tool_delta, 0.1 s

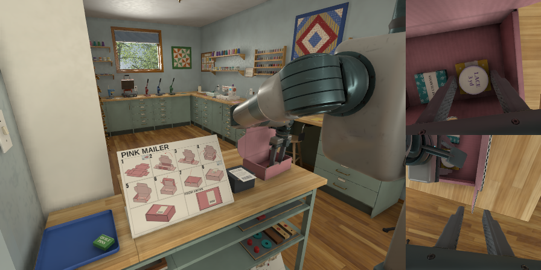R 432 311 1201, 1 100 -2, -59 2 81, 36. L 405 510 1055, -6 100 8, 81 1 59, 66. Base. Camera 544, 0 30 95, 100 1 0

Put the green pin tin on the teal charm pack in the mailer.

R500500500500500500500 L502500483500500500500 B500500500
